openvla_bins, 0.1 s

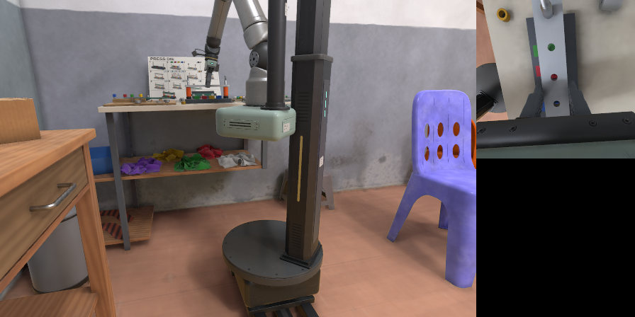R -160 -385 1386, -16 96 21, -23 -25 94, 35. Base. Camera 876, -1 -97 -26

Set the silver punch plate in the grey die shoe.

128 128 128 128 128 128 108 128 128 128
